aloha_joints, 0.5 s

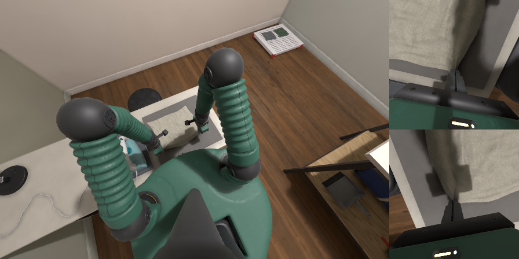R joints -1 40 2 135 -17 5 -74, 351 -179 787, 1 0 -100, 100 8 1, 2. L joints -16 39 3 136 -24 5 -43, 333 101 789, 0 0 -100, -100 -8 0, 2. Torso joints 639. Camera 84 -23 1600, 33 -14 -93, -40 -92 0
[-0.285, 0.686, 0.058, 2.368, -0.419, 0.091, -0.743, 0.02, -0.023, 0.694, 0.041, 2.361, -0.302, 0.081, -1.292, 0.02, 0.639]

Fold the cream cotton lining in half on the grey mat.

[-0.255, 0.654, 0.083, 2.369, -0.419, 0.125, -0.753, 0.00, -0.018, 0.657, 0.057, 2.356, -0.303, 0.132, -1.294, 0.00, 0.639]
